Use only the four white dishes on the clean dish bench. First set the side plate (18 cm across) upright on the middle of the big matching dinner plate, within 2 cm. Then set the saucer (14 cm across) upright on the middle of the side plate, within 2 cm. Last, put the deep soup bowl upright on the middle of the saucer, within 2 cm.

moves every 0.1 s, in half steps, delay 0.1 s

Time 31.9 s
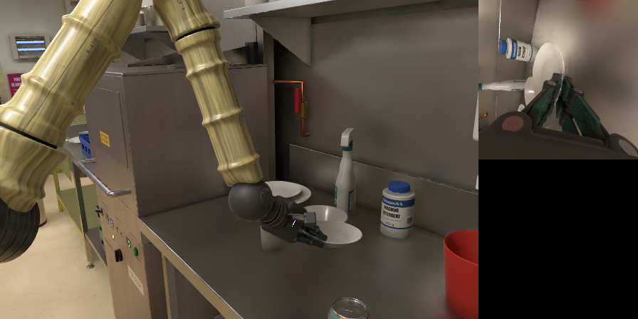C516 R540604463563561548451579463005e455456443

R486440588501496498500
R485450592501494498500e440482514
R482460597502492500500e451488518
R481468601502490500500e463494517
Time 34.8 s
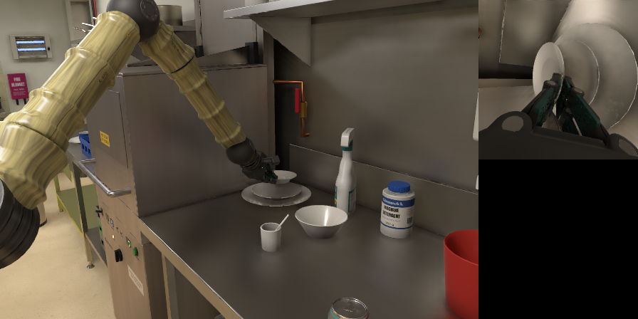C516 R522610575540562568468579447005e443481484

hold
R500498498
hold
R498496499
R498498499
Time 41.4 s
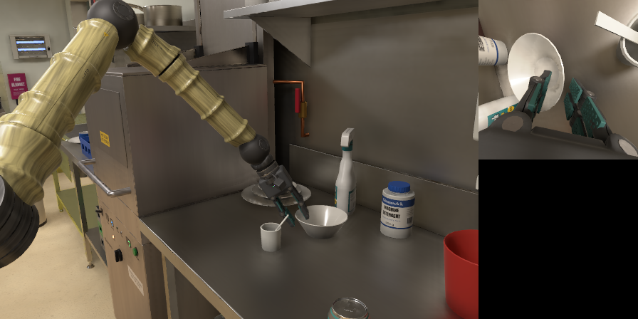C516 R538620516551586494415551510036e429485492

hold
hold
hold
R500500500500500500464
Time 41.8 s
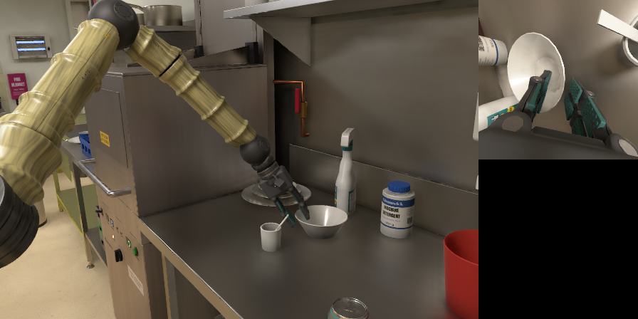C516 R538620516551586494415551510036e429485492

hold
hold
R498498499
R498496500
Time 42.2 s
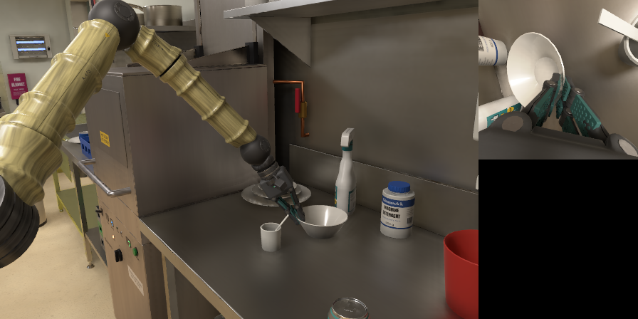C516 R539620516551586494415551510005e429485492

R497486503
R491474506500496500500
R479458513500492498500e479470480
R466448520500490498500
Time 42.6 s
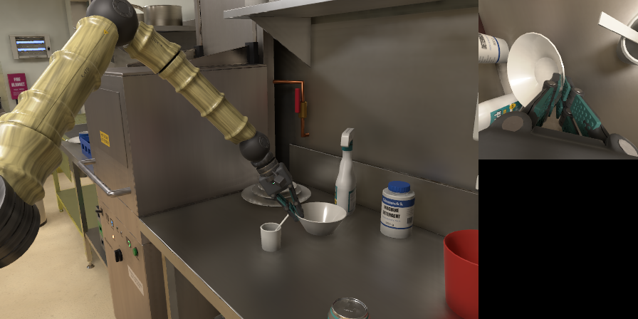C516 R537617517550586495414551508005e428483490

R451442534500486498500
R441444547500480498500
R439448562500476500500
R446452575500472500500
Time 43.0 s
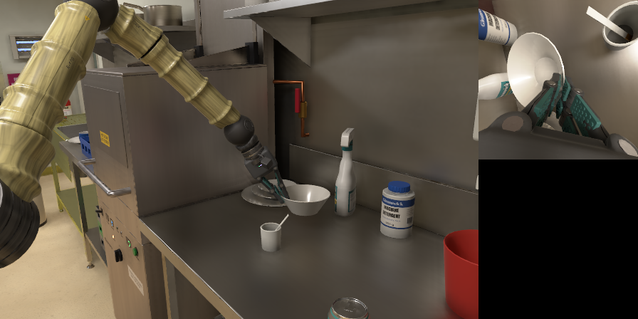C516 R526605526551586502414551497005e420474485

R456458584500468498500
R466466588500466498500
R478472588502464500500e532484478
R489480585502464500500e553490479
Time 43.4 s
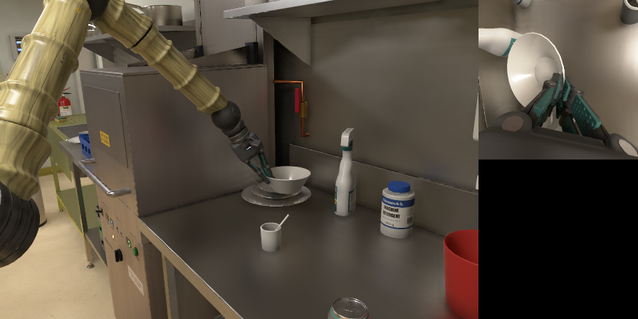C516 R517596547549586515418551473005e418468479

R499488582502464500500
R503496583502464500500
R505502581502466500500
R505510573501468498500
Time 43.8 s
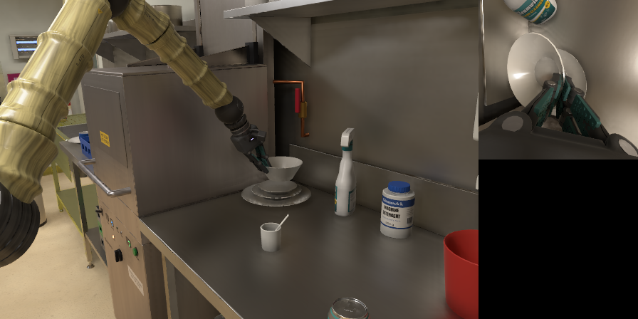C516 R517595566542586528428551452005e432470477

R506520560501472498500
R503528547502478500500
R501524531502484500500
R498518517502488500500
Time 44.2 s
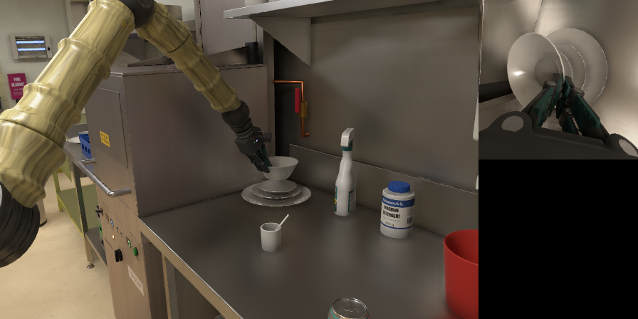C516 R517600576537586534437551441005e441474478

R497510505
hold
hold
R498496500501500498500
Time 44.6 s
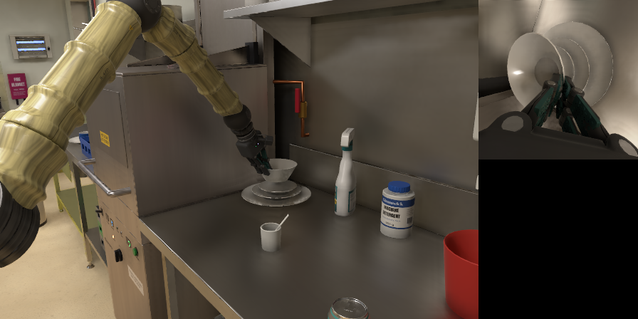C516 R517602577536586536439551439005e445476478

hold
hold
R500506500
R501518504
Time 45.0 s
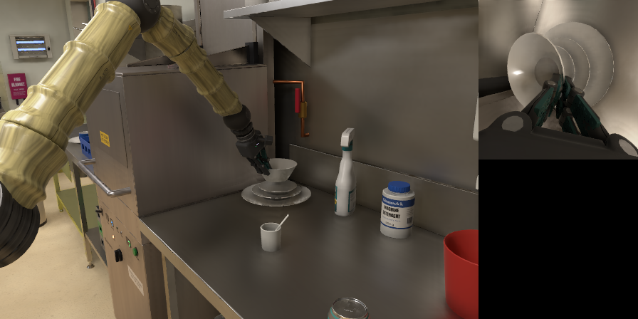C516 R517602578536586536440551439005e445476478

R504528507
R504532509502500500500
R501526506
R500518500
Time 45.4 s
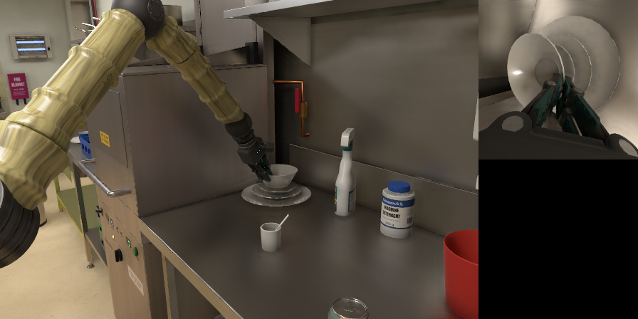C516 R518609579536586536439551439005e446480481

R498514499
R498512499
R498506500
hold
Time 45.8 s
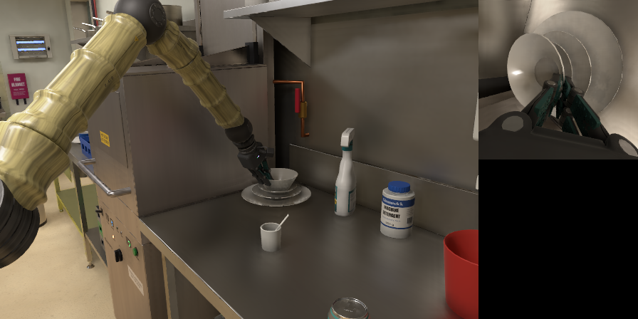C516 R518613579536585537439552440005e446483483

hold
hold
R500502500498500500523
hold
hold
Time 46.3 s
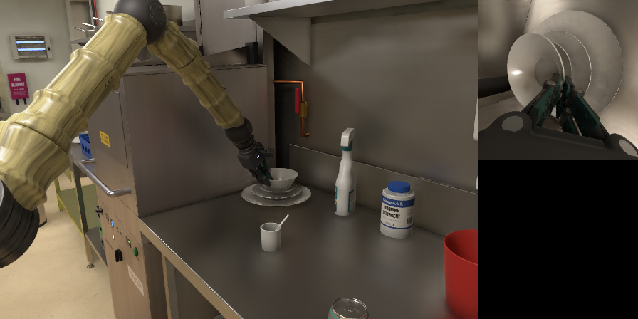C516 R518613579536586537439551439009e447483483

hold
R495490495
R489478490
R484462485500500500507e489470478
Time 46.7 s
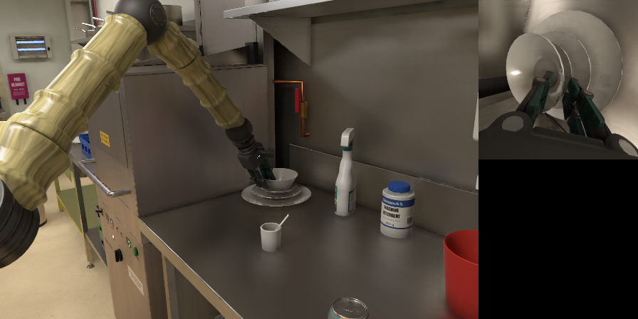C516 R518612579536586536439551439029e446481482

R479450480e485460471
R473438474500500500528e477448462
R467424467e468438454
R465418463500500500534e465438449
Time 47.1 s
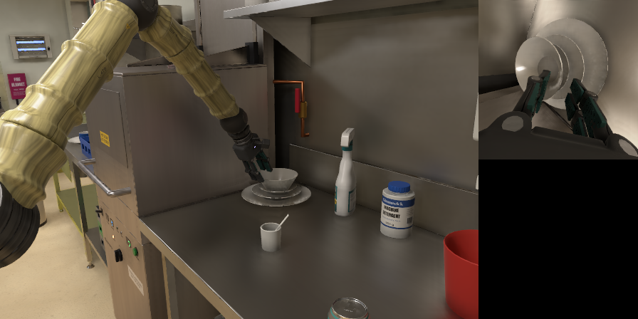C516 R513600574536586537439551439060e440470474

R465422467e468444450
R471438474500500500518e474456459
R481458482e483472471
R489478490
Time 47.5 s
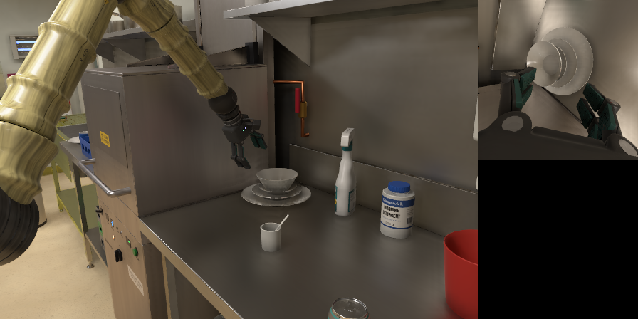C516 R507586568536585537440552440091e435461466

hold
hold
hold
hold
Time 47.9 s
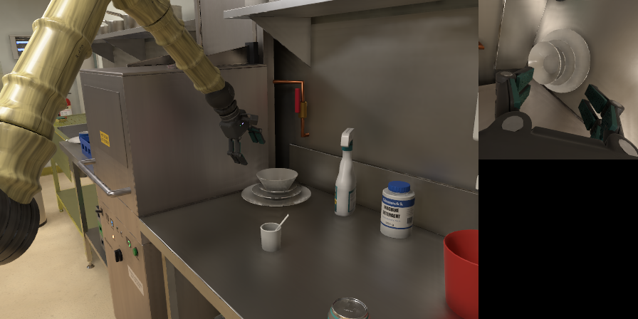C516 R506583566536586537440552439091e434459464

R500498500
hold
hold
hold
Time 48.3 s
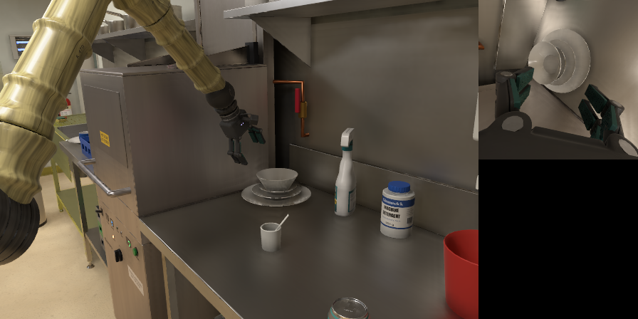C516 R506583566536586537440552439091e434460464

hold
hold
hold
hold
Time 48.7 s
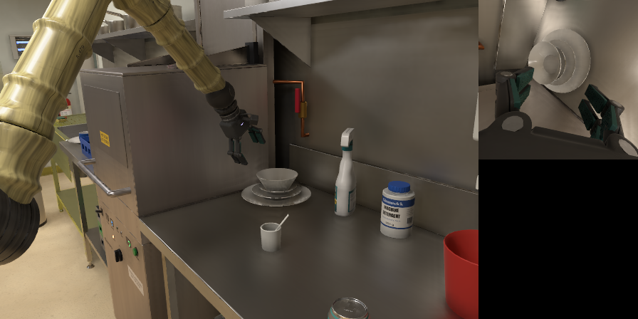C516 R506583566536586537440552439091e434460464

hold
hold
hold
hold
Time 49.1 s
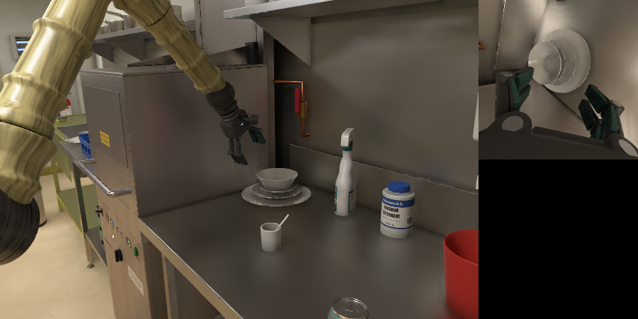C516 R506583566536586537440552439091e434460464

done
